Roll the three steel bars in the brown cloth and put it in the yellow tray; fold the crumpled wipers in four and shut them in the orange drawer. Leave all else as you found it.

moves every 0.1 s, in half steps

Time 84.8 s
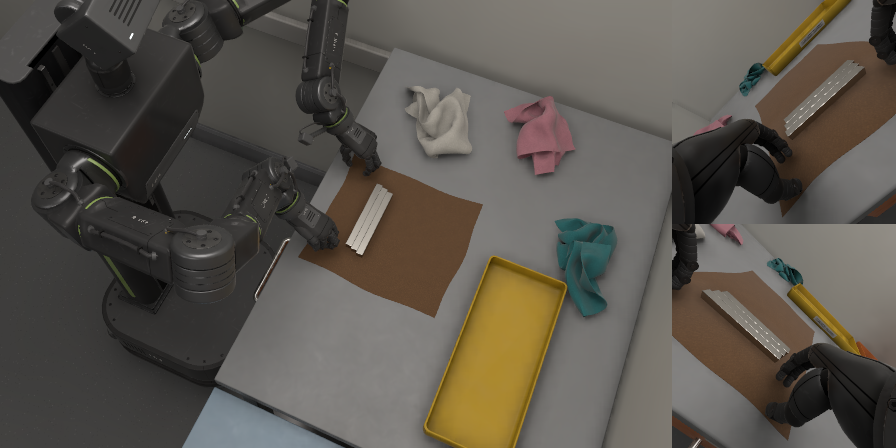C562 R490824415500600500591500457028t513519605i520560605m505560606r491534556l482533550e449741363 L511824458500600500410500543028t513481605i520441606m505440606r492466556l482467550e491754540

R498522498 L498520498
R498516498 L498516498e502518502
R498512498 L498512498e501520504
R498510498 L498510500
L498506500
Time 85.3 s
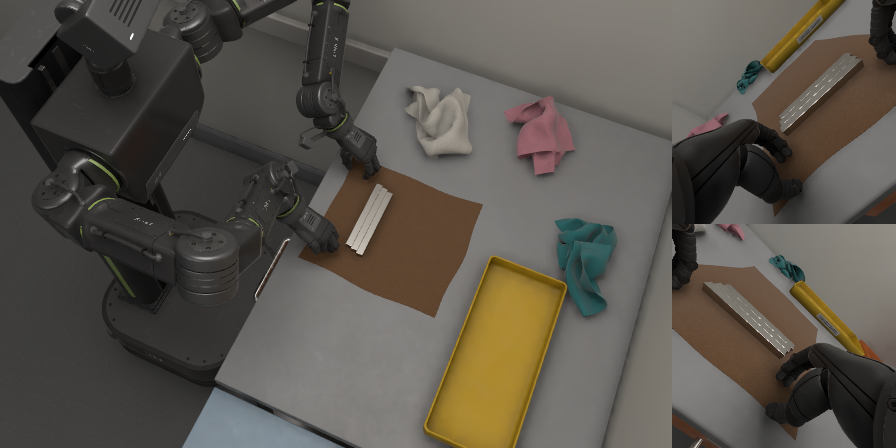C562 R490827415500600500590500457028t513519605i520560605m505560605r491534556l482533550e450744363 L511827458500600500410500543028t513481605i520441606m506441605r492466556l482467550e491758540

R498504500
hold
hold
R500502498t500504500i500497500m500497500 L500502498t500497500i500503500m500503500
R502502498t500507500i500495500m500495500 L502502498t500495500i500506500m500505500
R503502495i500495500m500495500 L503502497t500495500m500505500
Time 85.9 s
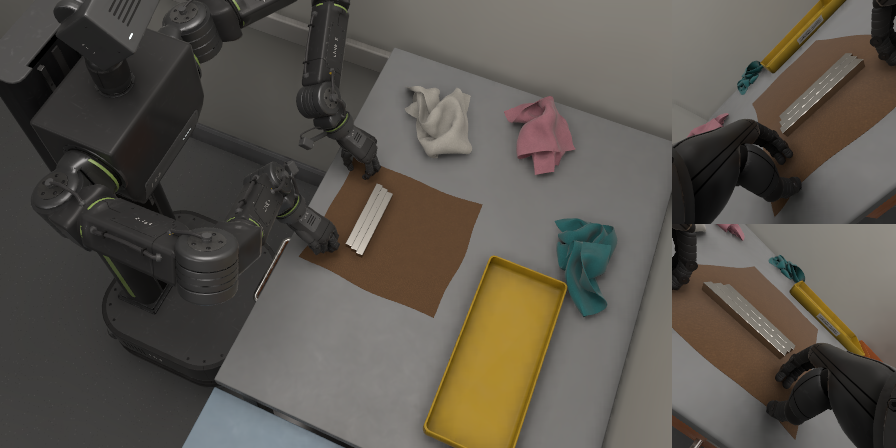C562 R490827415500600500590500457024t513521605i520558606m505558605r491534556l482533550e450744363 L511827458501600500410501543024t513479605i520443606m506443605r492466556l482467550e492758540

R503502495t500506500i500494500m500495500 L505502497t500495500i500506500m500505500
R503502495t500506500i500494500m500495500 L505502497t500496500i500506500m500505500
R503502495t500506500i500494500m500495500 L503502497t500495500i500506500m500505500
R505504497t500506500i500493500m500495500 L503502497t500495500i500507500m500505500
R505504497t500506500i500493500m500495500 L503504497t500495500i500507500m500505500
